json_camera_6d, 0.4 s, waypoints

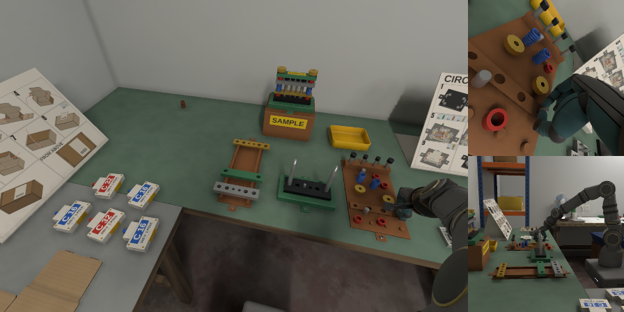R 451 154 610, 13 76 64, 40 -63 66, 0, tips 14 28 90, 16 45 92, 5 36 57. Base. Camera 1345, 0 -73 -69
{"arm": {"position": [0.451, 0.154, 0.610], "rotation": [-0.908, -0.171, 0.383, 0.399, -0.632, 0.664], "gripper": 0.000, "thumb": [0.014, 0.028, 0.090], "index": [0.016, 0.045, 0.092], "middle": [0.005, 0.036, 0.057]}, "base": [0.000, 0.000, 0.000]}

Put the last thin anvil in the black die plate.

{"arm": {"position": [0.439, 0.128, 0.590], "rotation": [-0.910, -0.168, 0.380, 0.395, -0.634, 0.665], "gripper": 0.001, "thumb": [0.015, 0.031, 0.089], "index": [0.016, 0.042, 0.091], "middle": [0.005, 0.036, 0.057]}, "base": [0.000, 0.000, 0.000]}
